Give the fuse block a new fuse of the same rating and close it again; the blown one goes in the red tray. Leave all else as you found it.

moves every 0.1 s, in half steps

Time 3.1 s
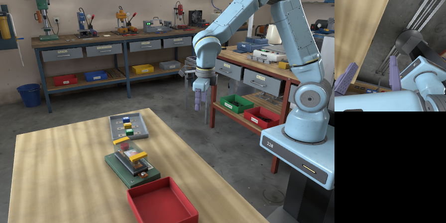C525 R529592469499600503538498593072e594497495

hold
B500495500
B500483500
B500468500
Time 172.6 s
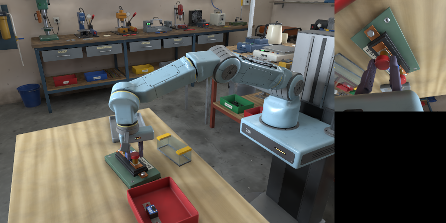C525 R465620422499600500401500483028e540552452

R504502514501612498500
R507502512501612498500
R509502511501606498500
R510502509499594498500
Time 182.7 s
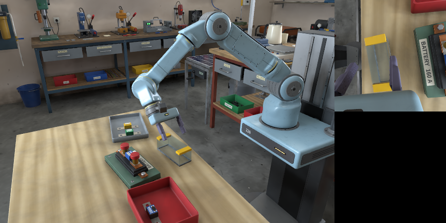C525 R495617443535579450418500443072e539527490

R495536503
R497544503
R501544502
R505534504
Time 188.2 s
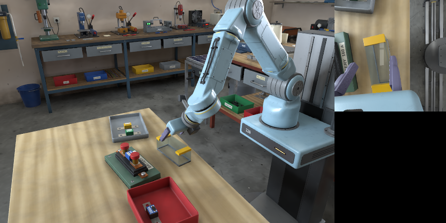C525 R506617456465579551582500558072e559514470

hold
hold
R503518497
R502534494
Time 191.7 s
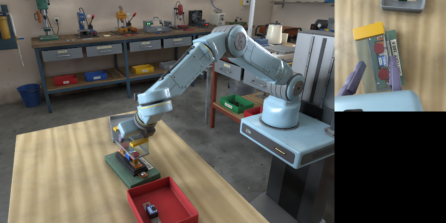C525 R469607435465578551582499557053e546536459

hold
R500500500
R500500500498500499500
hold
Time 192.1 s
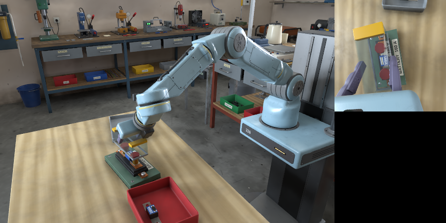C525 R469607435465579551582500557053e545537458

R499502502
R499520502
R498538501
R498546501
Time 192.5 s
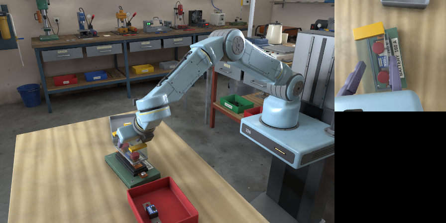C525 R469612435465579550582500557053e544539458

R498540499
R500524500
hold
hold
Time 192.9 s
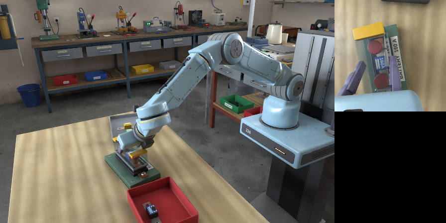C525 R469617435465579550582500557053e543541457

hold
R501508498
R501514498
R498518499
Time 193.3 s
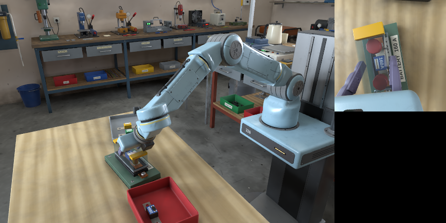C525 R468619435465579550582500558053e542542457

R500516500
R500510500
hold
hold
R500516500
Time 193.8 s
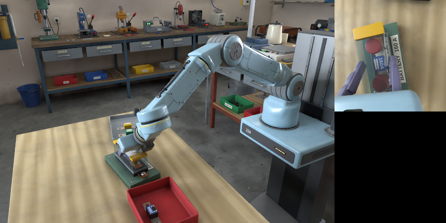C525 R468620435464578551582500557053e542543457

R500524500
R500528500
R500532500
R499534502
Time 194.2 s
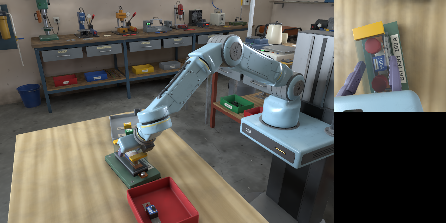C525 R468620435463578550582501557053e542543456

hold
hold
R499524502
R499514502
R499506502
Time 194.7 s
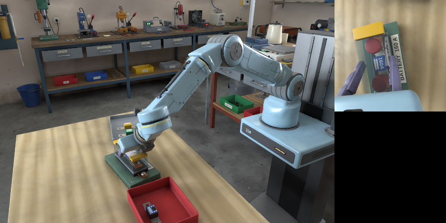C525 R468620435464578550582501557053e542543457

R499498502
hold
hold
R502498501501500498519
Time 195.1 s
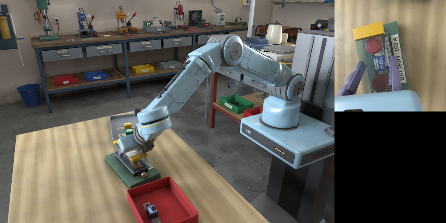C525 R468620435464578550582501557053e542543457

hold
hold
R500500500
hold
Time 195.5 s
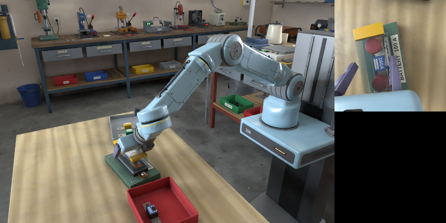C525 R468620435464579550582500557072e542542457

hold
R507494506
R512484510
R508464507e506474514
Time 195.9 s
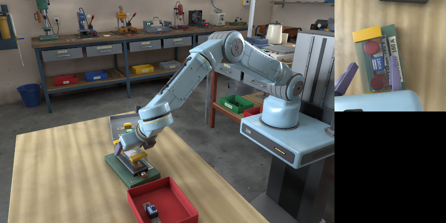C525 R470617436464579551582500557072e543540458

R504446501
R511430505
R524420509
R544424521
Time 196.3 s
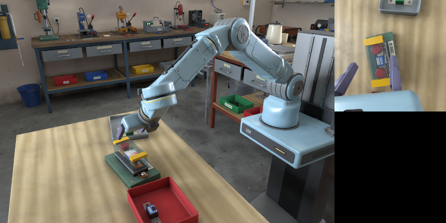C525 R474602438464579550582500558072e548531461

R559436528
R553454526
R535472516
R516488509
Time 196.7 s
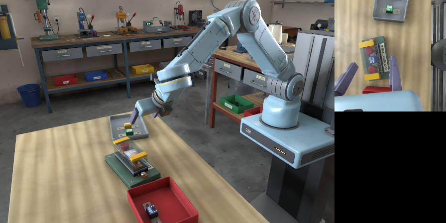C525 R483593443464579550582500557072e556518467

hold
hold
hold
hold
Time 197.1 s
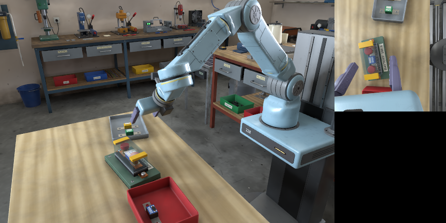C525 R484593443464579550582500557072e557517467

hold
hold
hold
hold
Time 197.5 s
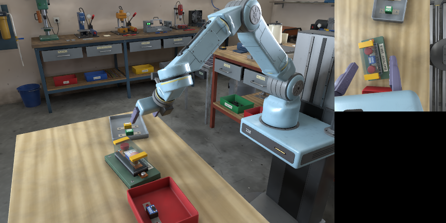C525 R484593443465579550582500557072e557517467

hold
hold
hold
hold
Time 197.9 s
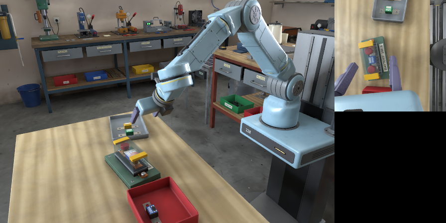C525 R484593443465579550582500557072e557518467

done
